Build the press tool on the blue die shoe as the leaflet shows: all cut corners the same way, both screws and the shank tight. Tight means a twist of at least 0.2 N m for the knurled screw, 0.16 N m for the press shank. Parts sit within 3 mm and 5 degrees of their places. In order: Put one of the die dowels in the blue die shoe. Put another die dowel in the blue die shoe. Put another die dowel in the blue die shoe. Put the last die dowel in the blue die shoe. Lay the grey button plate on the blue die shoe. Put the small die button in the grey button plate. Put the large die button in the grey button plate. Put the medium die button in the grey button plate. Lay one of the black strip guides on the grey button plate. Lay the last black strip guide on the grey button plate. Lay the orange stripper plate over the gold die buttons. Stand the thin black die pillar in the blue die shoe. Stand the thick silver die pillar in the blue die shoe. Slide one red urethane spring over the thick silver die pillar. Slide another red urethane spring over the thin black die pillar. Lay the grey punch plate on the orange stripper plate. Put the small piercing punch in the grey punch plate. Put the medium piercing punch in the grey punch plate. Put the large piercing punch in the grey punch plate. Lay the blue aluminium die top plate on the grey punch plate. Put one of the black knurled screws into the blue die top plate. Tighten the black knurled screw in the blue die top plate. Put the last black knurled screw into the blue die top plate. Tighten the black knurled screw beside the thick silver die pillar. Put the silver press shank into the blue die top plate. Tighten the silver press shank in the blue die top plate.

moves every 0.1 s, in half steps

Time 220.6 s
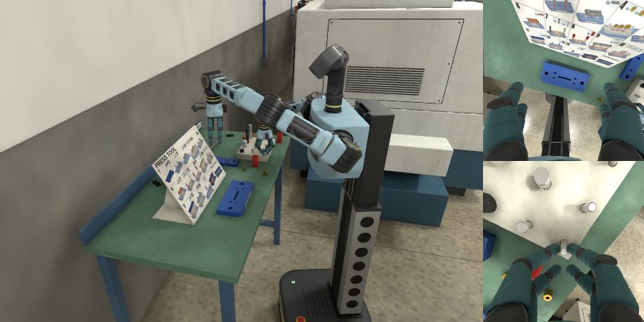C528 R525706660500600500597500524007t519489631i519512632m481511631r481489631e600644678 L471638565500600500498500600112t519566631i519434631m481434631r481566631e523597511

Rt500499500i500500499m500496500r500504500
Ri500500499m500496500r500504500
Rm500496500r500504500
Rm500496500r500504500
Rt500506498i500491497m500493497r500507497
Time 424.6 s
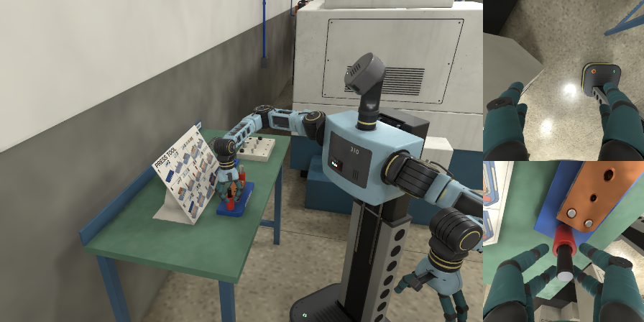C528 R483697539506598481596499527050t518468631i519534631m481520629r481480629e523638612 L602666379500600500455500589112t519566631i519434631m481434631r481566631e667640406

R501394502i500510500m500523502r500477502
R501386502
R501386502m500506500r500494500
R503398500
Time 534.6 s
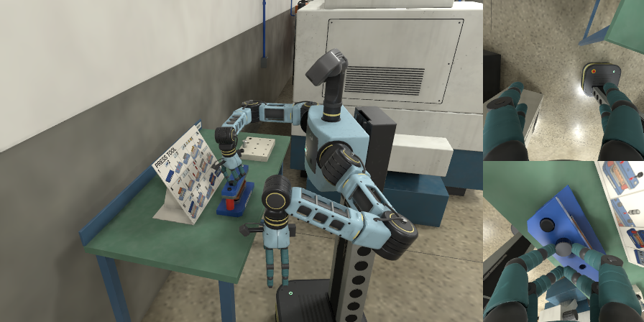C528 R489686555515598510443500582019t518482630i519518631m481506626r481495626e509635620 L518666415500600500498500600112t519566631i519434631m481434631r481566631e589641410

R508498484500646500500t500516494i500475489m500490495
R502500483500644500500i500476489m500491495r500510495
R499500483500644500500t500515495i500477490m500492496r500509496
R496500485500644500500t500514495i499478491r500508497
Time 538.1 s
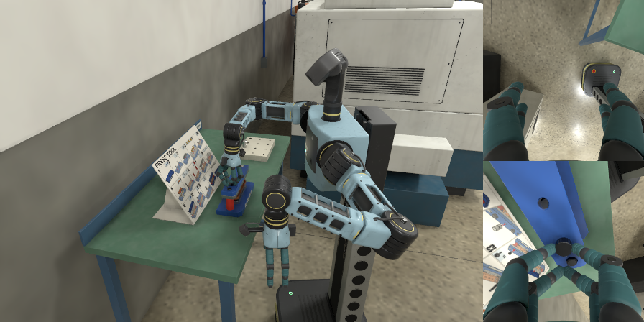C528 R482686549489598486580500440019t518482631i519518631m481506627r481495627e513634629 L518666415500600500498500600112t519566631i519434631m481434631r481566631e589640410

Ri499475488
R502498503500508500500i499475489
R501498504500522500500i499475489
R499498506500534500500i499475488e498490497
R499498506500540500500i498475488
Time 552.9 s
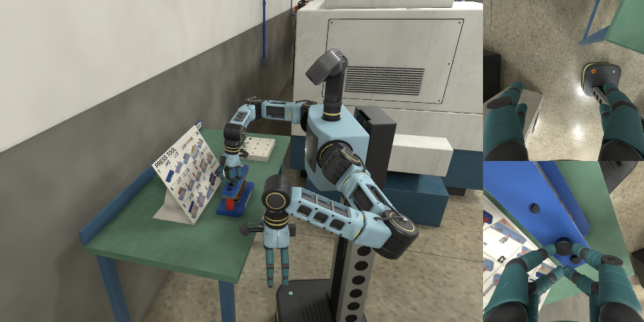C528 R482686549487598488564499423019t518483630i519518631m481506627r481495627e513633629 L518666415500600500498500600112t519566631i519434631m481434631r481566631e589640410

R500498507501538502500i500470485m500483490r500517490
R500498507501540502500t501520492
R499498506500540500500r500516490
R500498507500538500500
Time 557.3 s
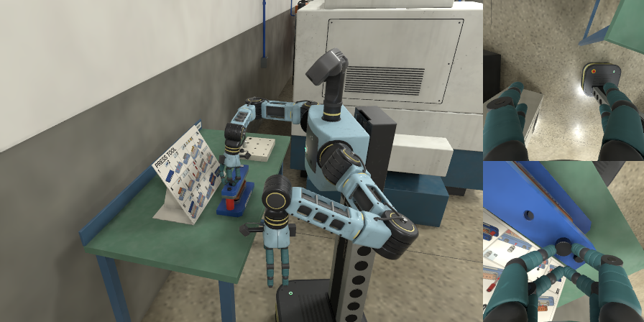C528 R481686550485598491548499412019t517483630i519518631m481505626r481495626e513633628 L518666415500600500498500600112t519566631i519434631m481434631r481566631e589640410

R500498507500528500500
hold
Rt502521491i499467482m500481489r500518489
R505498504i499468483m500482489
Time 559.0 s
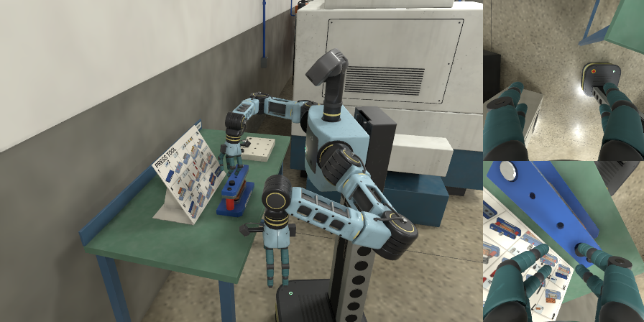C528 R483679562486599493559503420041t518472631i519529631m481527631r481473631e518630636 L518666415500600500498500600112t519566631i519434631m481434631r481566631e589641410

R512500579509452498500
R514500577508450497500
R514500577508450497500
R512500579508450497500
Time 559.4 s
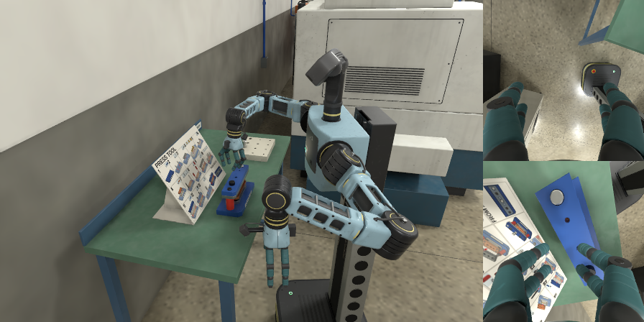C528 R485679575489599494580505440040t519472631i519528631m481527631r481472631e526630645 L518666415500600500498500600112t519566631i519434631m481434631r481566631e589641410

R512498579508452497500
R512500579508452497500
R512500579508450497500
R512502579506450498500
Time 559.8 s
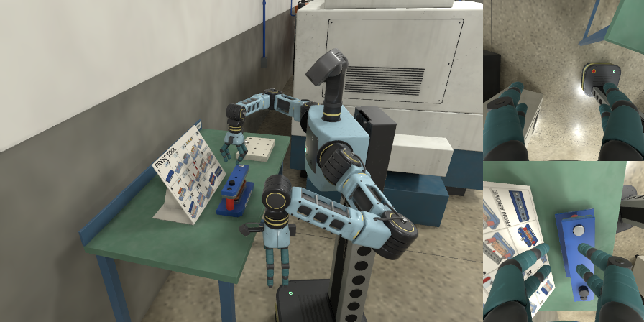C528 R486679588492600495594506466040t519472631i519528631m481527631r481472631e535631652 L518666415500600500498500600112t519566631i519434631m481434631r481566631e589641410

R514504577506450498500
R514508577506452498500
R514510577506450498500
R512514579506450498500
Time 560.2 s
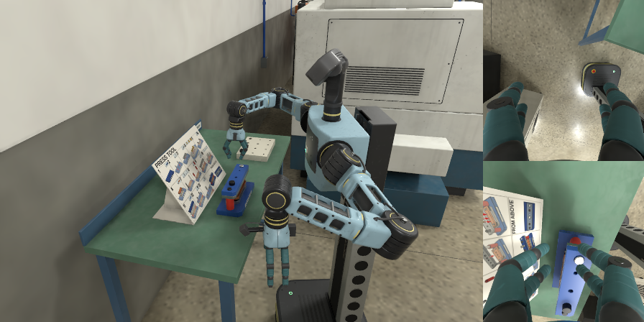C528 R488680601495600495600505494040t519472631i519528631m481527631r481472631e544631657 L518666415500600500498500600112t519566631i519434631m481434631r481566631e589641410

R511514577505450496500
R511516577505450496500
R513516576503450498500
R514516577503450498500
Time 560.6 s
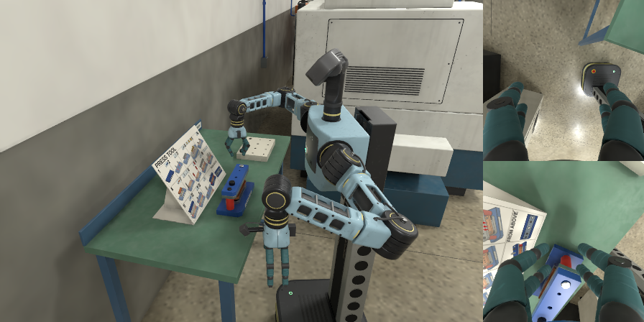C528 R490683614498600496597503523040t519472631i519528631m481527631r481472631e552632661 L518666415500600500498500600112t519566631i519434631m481434631r481566631e589640410

R514516577503452498500
R514516577503452498500
R511518577503450498500
R511518577502450496500
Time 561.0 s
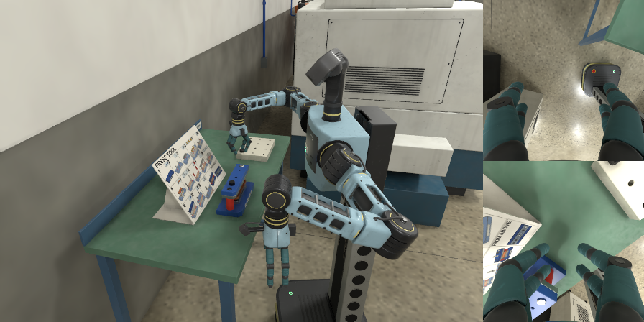C528 R492686627500600497587502550040t519472631i519528631m481528631r481472631e560631662 L518666415500600500498500600112t519566631i519434631m481434631r481566631e589640410

R512518579502450496500
R514516577502450496500
R514516577502450496500
R513516576500450497500
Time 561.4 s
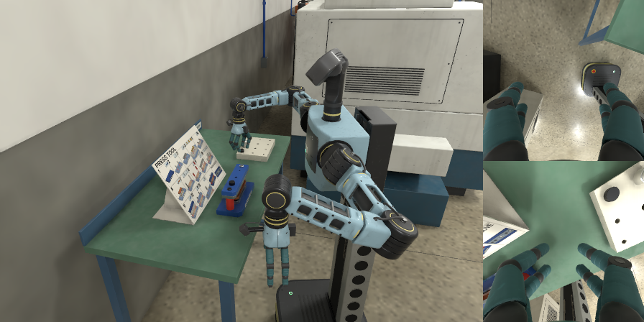C528 R494689640503600498569499573040t519472631i519528631m481528631r481472631e565631663 L518666415500600500498500600112t519566631i519434631m481434631r481566631e589640410

R513516576500450497500
R513516576500450497500
R513516576500450497500
R514518577499450496500
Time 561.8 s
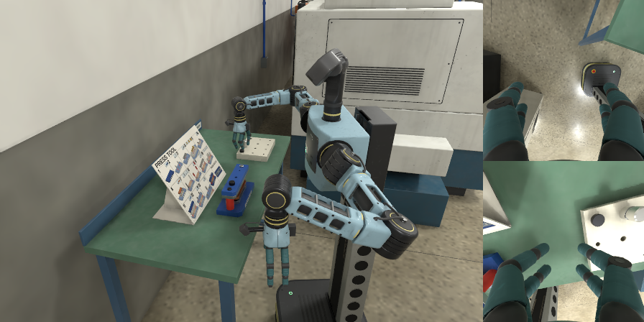C528 R496692653506600498545499589040t519472631i519528631m481528631r481472631e568631664 L518666415500600500498500600112t519566631i519434631m481434631r481566631e589640410

R514518577499450496500
R513520576499450496500
R513522576499450496500
R512538572499454496500
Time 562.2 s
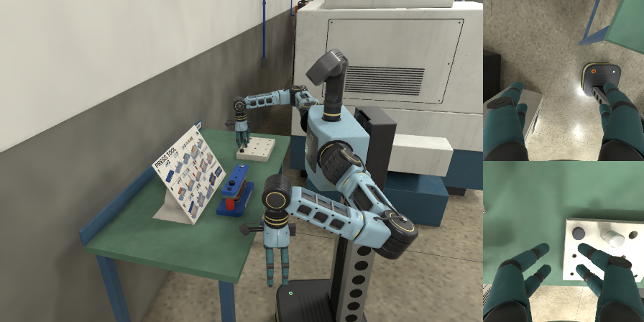C528 R498695666509600499517499598040t519472631i519528631m481528631r481472631e569631664 L518666415500600500498500600112t519566631i519434631m481434631r481566631e589640410

R510564563498460497500
R507576545499470498500
R507568525
R504544509
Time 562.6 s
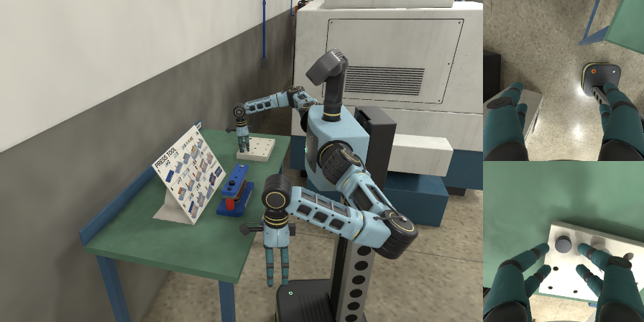C528 R499707673511599499501500600040t519472631i519528631m481528631r481472631e567632663 L518666415500600500498500600112t519566631i519434631m481434631r481566631e589640410

R504522502
hold
hold
hold
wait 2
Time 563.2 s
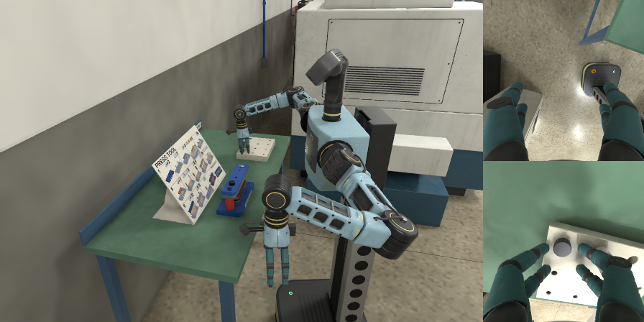C528 R499709673510599500501500600040t519472631i519528631m481528631r481472631e566633663 L518666415500600500498500600112t519566631i519434631m481434631r481566631e589640410

R500498497
hold
hold
hold
hold
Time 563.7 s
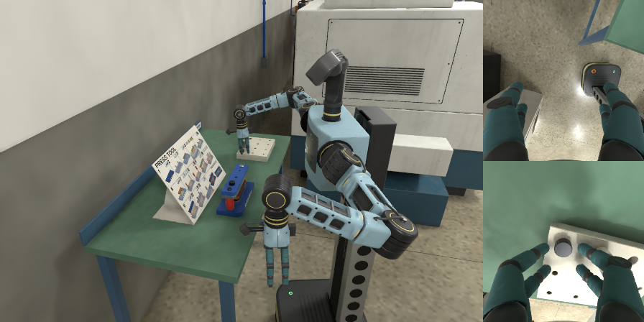C528 R499709673510599500501500600040t519472631i519528631m481528631r481472631e566633663 L518666415500600500498500600112t519566631i519434631m481434631r481566631e589640410

Rt500512500i500489500m500488500r500512500
hold
Rt500506499i500489500m500493500
Rt500506499i500495500m500495500
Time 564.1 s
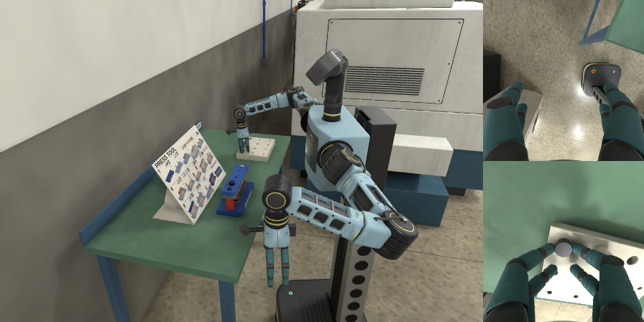C528 R499708673510599500501500600023t519480631i519520631m481518631r481483631e566633663 L518666415500600500498500600112t519566631i519434631m481434631r481566631e589640410

Rt500506498i500494498m500493498r500505498
Rt500515495i500483493m500482492r500516493
Rt500521491i500472486m500474486r500525487
Rt500518492i500474488m500481490r500519490
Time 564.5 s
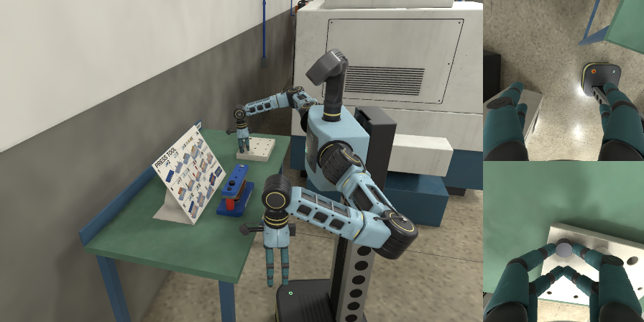C528 R499709673510599500501500600019t519483631i519519631m481505626r481494627e566633663 L518666415500600500498500600112t519566631i519434631m481434631r481566631e589640410

R503492500t500515494i500477490m500490495r500510495
R503478500t500513495i500480492m500493497r500507497
R503460500i500481492m500494497r500506497
R503440500t500512496
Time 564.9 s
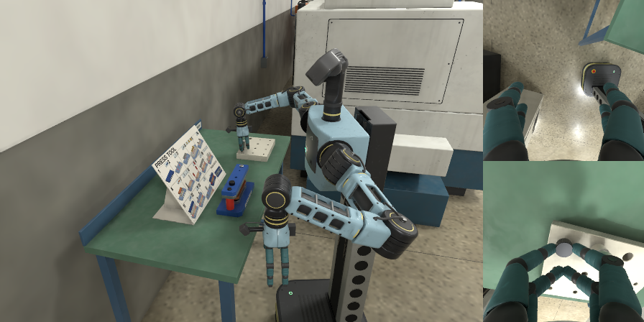C528 R499705673510599500501500600020t519483631i519519631m481506627r481494627e567632663 L518666415500600500498500600112t519566631i519434631m481434631r481566631e589640410

R503442500t500511496i500482493m500495498r500505498
R502460499
R502482499i500483493m500496498r500504498
Rt500510496
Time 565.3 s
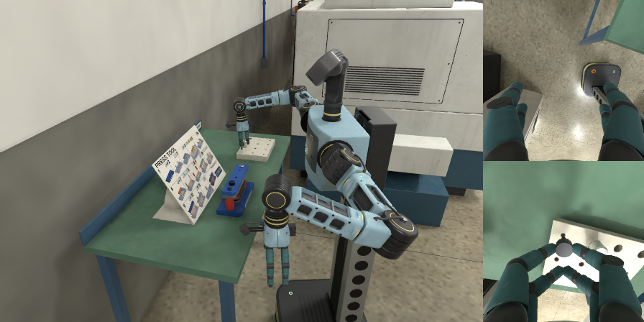C528 R499698673510600500501500600020t519483631i519519631m481506627r481493627e569631664 L518666415500600500498500600112t519566631i519434631m481434631r481566631e589640410

Rm500496498r500504498
hold
R502496496500498500500
R503482480500490500500t500512496i500481492m500494497r500506497
R500466460500480503500
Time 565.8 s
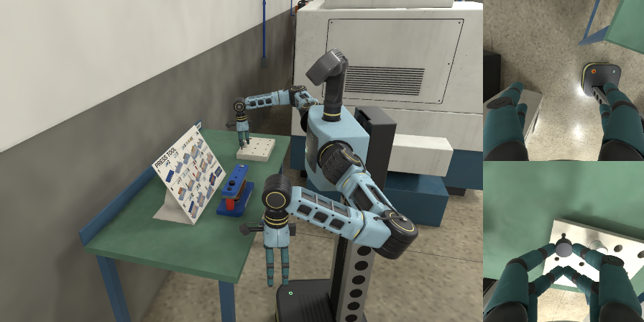C528 R499698672510599500500500600020t519483631i519519631m481506627r481493627e569631664 L518666415500600500498500600112t519566631i519434631m481434631r481566631e589640410

R497458437500468503500
R497460420500458503500
R498464411498452501500
R497468407497452502500
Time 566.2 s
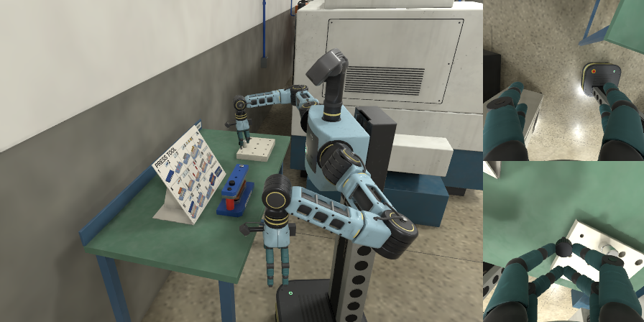C528 R498692662508600502482499598020t519483631i519519631m481506627r481493627e570630664 L518666415500600500498500600112t519566631i519434631m481434631r481566631e589640410

R495468408497452502500
R495470408500452503500
R497468407500450503500
R497470407498450501500
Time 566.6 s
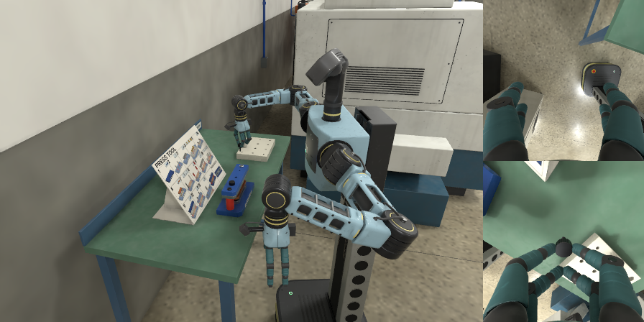C528 R497686645506600504452499588020t519483631i519519631m481506627r481493627e567630663 L518666415500600500498500600112t519566631i519434631m481434631r481566631e589640410

R497468407498450501500
R495470408500452500500
R495470408501452502500
R495470408500452500500
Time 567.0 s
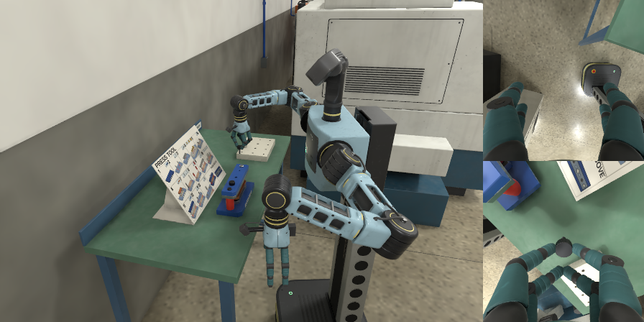C528 R496681629504600506429498570020t519483631i519519631m481506627r481493627e561631663 L518666415500600500498500600112t519566631i519434631m481434631r481566631e589640410

R497468407500452500500
R498470408500452500500e438500484
R498470408500450500500e433498478
R496472410503450500500e431498475
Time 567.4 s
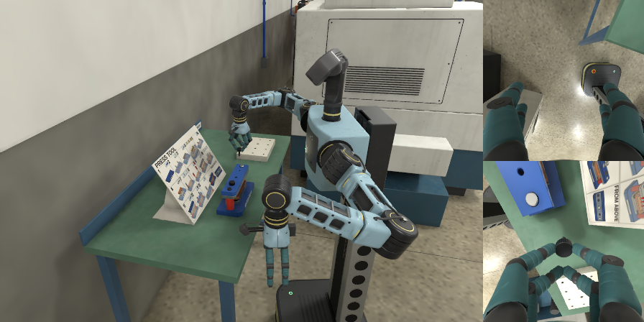C528 R495676614502600508412498548020t519483631i519519631m481506627r481493627e551632660 L518666415500600500498500600112t519566631i519434631m481434631r481566631e589640410

R496474410503450500500e426498469
R495478408503452500500
R497486407502452499500
R496496410502454499500
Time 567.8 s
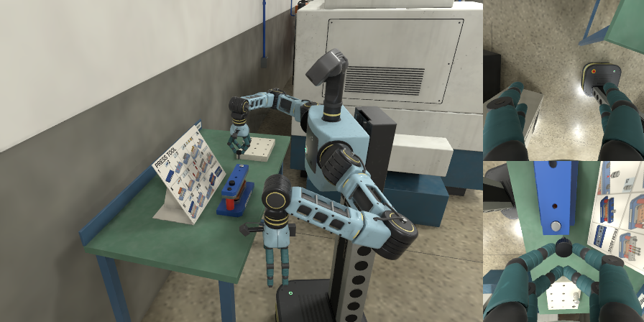C528 R494673598499599510402497521020t519483631i519519631m481506627r481493627e538632654 L518666415500600500498500600112t519566631i519434631m481434631r481566631e589641410

R498516421502458499500
R498532438502466499500
R501530462500478500500
R502518483
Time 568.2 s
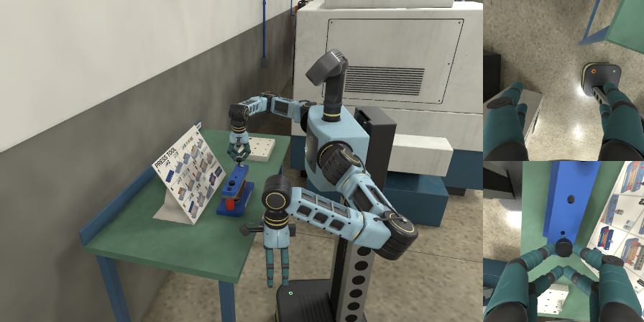C528 R493676587498599511400498500020t519483631i519519631m481506627r481493627e529634648 L518666415500600500498500600112t519566631i519434631m481434631r481566631e589641410

hold
hold
hold
hold
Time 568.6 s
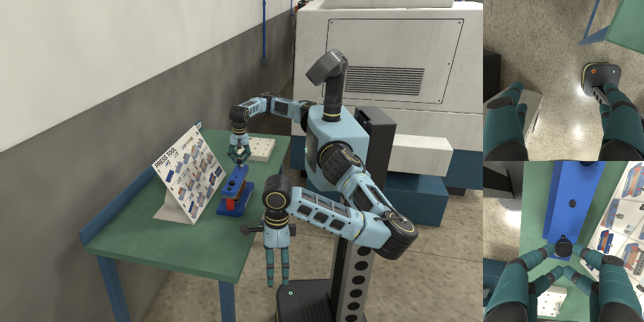C528 R493677586498599511400498498020t519483631i519519631m481506627r481493627e529634647 L518666415500600500498500600112t519566631i519434631m481434631r481566631e589641410

hold
hold
R502498503
hold
hold
R502500503
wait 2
Rt500511496
R503502500
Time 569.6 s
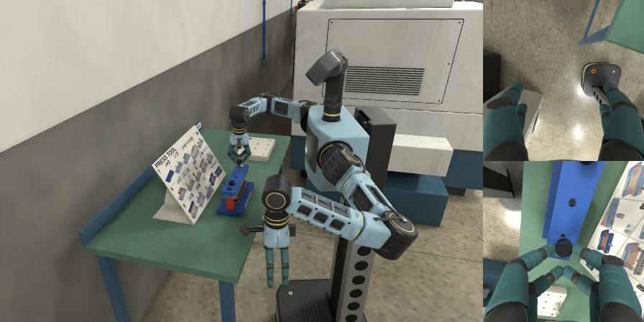C528 R493677586498599511400498498020t519483631i519519631m481506627r481493627e529634648 L518666415500600500498500600112t519566631i519434631m481434631r481566631e589641410

R503506500
R502514503i500480491
R502520503
R502528503
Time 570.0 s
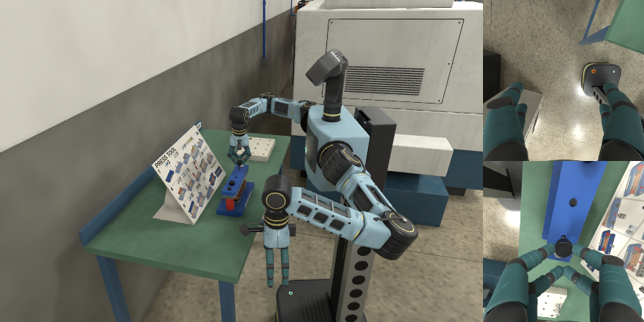C528 R493679586498599511400498498020t519483631i519519630m481506627r481493627e529635648 L518666415500600500498500600112t519566631i519434631m481434631r481566631e589641410

R503540500
R503540500t500512496i500480491m500493496r500507496
R501528502
Rt500513496
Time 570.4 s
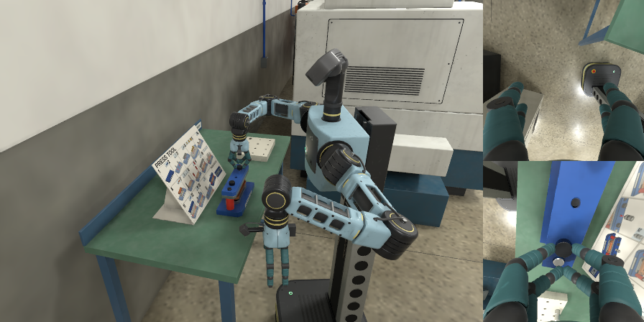C528 R493685586498599511400498498020t519482631i519518630m481505627r481494627e530637648 L518666415500600500498500600112t519566631i519434631m481434631r481566631e589641410

Ri500479491r500508497
hold
hold
R509500498500550500500
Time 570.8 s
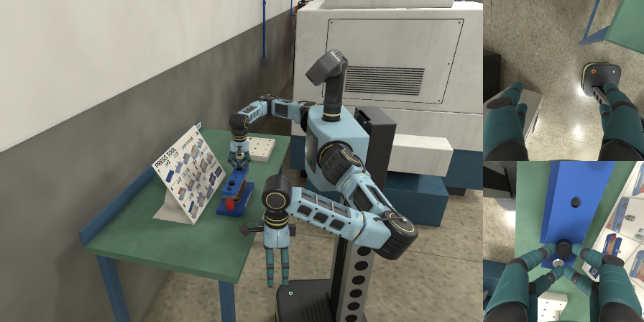C528 R493686587498599511400498499020t519483631i519519630m481506627r481494627e530637648 L518666415500600500498500600112t519566631i519434631m481434631r481566631e589641410

R515500496500598500500t500511496i500480491m500494497r500506497
R520500493500636500500t500511497i500481492m500495498r500505497e491502492
R520500490500648500500t500510497e495498496
R516500485501652502500e495500496
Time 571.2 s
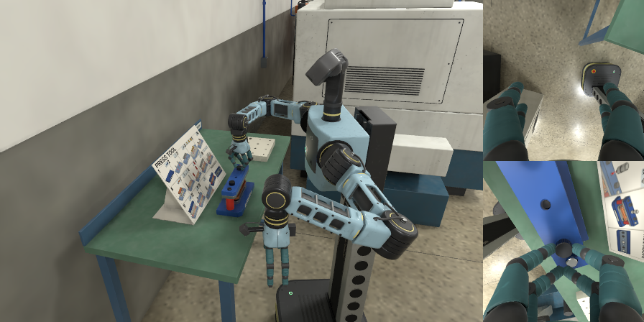C528 R496686585506599509426498567020t519483631i519519630m481506627r481494627e529637647 L518666415500600500498500600112t519566631i519434631m481434631r481566631e589641410

R512500483500652500500i500482493m500495498r500504498
R508500481500652500500
R504500482500652500500
R499500483500652500500
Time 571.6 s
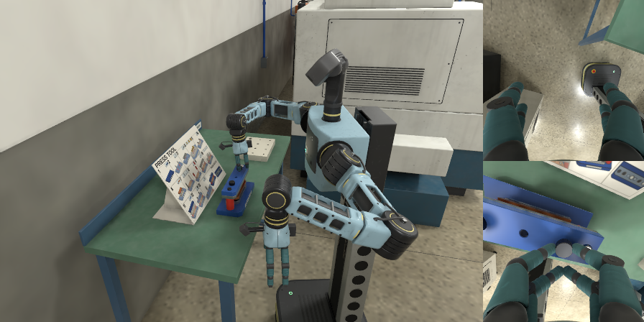C528 R497686582511599501505498600020t519483631i519519630m481506627r481493627e529638647 L518666415500600500498500600112t519566631i519434631m481434631r481566631e589641410

R495500484500652500500
R491500484500652500500t500509497i500483493m500496498r500503498
R487500487500652500500e508498507
R486500491500652500500e510494510
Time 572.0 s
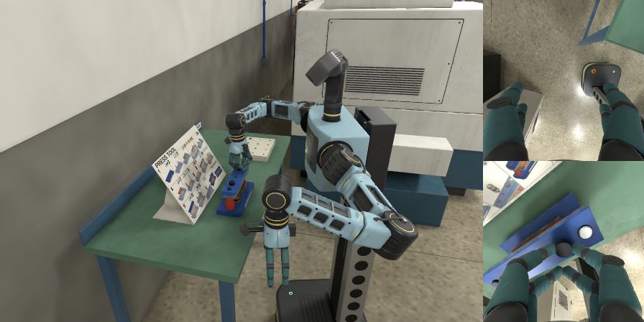C528 R495686579509599493573498568020t519483631i519519630m481506627r481493627e530639648 L518666415500600500498500600112t519566631i519434631m481434631r481566631e589641410

R484500495500652500500i500482492r500504498
R483500501500652500500
R482500503500652500500t500511497i500481492m500495498r500506498
R483500508500652500500
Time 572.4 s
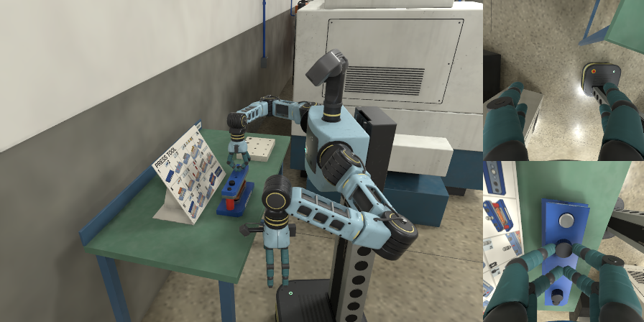C528 R492686578501599489599498487020t518482631i519519630m481506627r481493627e531638649 L518666415500600500498500600112t519566631i519434631m481434631r481566631e589641410

R484500512500652500500t500511496m500494497
R488500517498652501500m500495497
R492500519498652501500t500510497i500482493m500496498r500504498
R496500521498652501500e502494503
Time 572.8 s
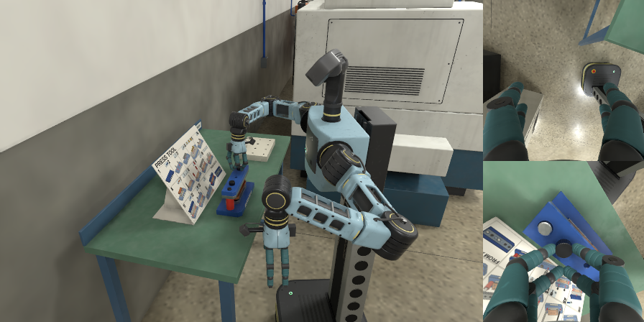C528 R489686581491599494544498410020t518483631i519519630m481506627r481493627e533639650 L518666415500600500498500600112t519566631i519434631m481434631r481566631e589641410

R499500521497646500500
R502500516499604498500t501509497i500483493
R503500510500556500500m500497499r500503499
hold
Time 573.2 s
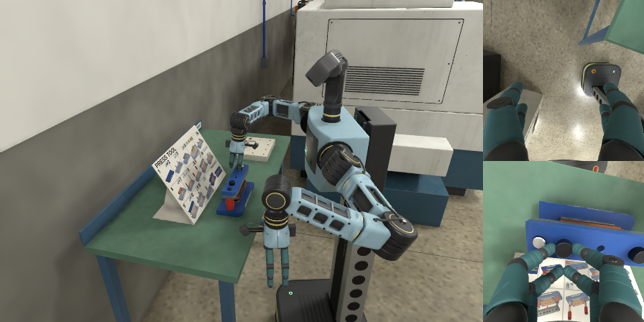C528 R489686583489599499489498401020t519483631i519519630m481506627r481493627e532638650 L518666415500600500498500600112t519566631i519434631m481434631r481566631e589641410

hold
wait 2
R503500500t500504499i500491497m500498499r500502499
R503500500500488500500t500499500i500499500m500500499r500500499
R502500493500448500500t500498500i500502500m500502500r500498500
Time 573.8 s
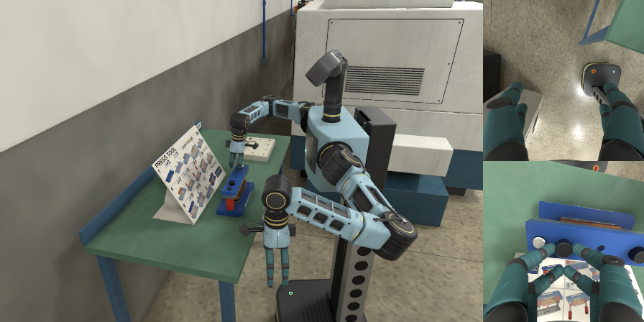C528 R489686583489599499492498400022t519481631i519520631m481507627r481492627e532638650 L518666415500600500498500600112t519566631i519434631m481434631r481566631e589641410

R503498488502402499500t500496500i500504500m500504500r500496500
R505498484502368499500t500496500i500504500m500505501r500495501
R508498481502354499500i500503500
R512498483501350502500i500499500m500508502r500492502
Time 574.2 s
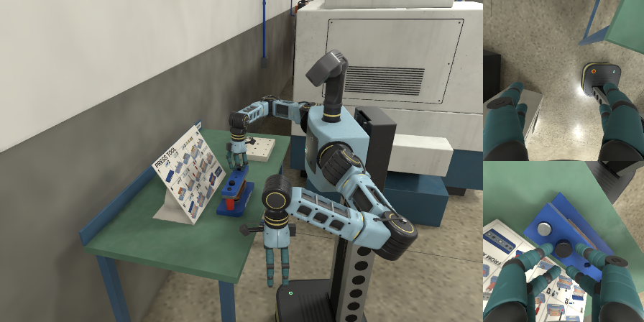C528 R489686580492599494551499414030t519478631i519524631m481511628r481488628e532639650 L518666415500600500498500600112t519566631i519434631m481434631r481566631e589641410

R516498485501350502500m500509503r500491503e497494500
R520498490501350502500i500499501m500509503r500492503
R524500495501350502500m500507502r500494502
R523500500500350500500
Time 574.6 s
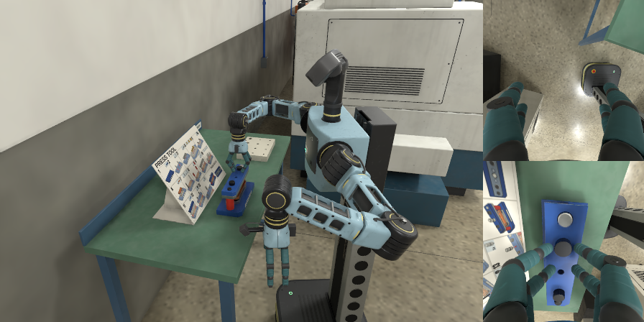C528 R493686578500600490600500494029t519477631i519523631m481521631r481479631e531638649 L518666415500600500498500600112t519566631i519434631m481434631r481566631e589641410

R524500505500350500500
R522498509500350500500
R521498514500350500500r500499500
R516498518500350500500
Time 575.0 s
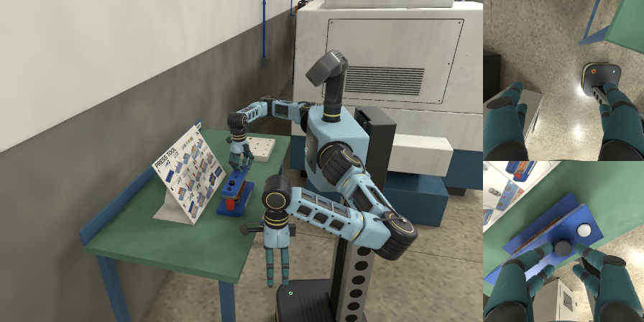C528 R496686579507600494569500573029t519477631i519523632m481522631r481478631e531639649 L518666415500600500498500600112t519566631i519434631m481434631r481566631e589641410

R513500520500350500500e497492500
R509500521500350500500
R504500522500350500500
R500500523500350500500
